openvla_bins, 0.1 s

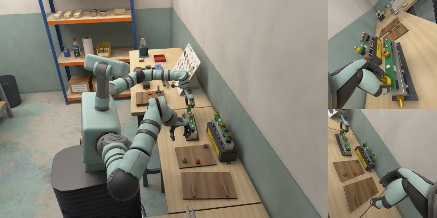R 64 112 1037, 1 83 55, 90 -25 36, 42, tips 13 12 105, 18 66 105, 3 67 105. L 164 -19 1664, 1 83 55, -53 -46 71, 19, tips 12 -23 105, 18 -55 105, 3 -53 105. Base. Camera 1002, -1 -83 -55

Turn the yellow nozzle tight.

128 128 128 128 128 128 134 128 128 128 128 128 128 128 128 128 128 128 128 129 97 108 74 128 130 128 128 127 128 128 127 128 128 128 128
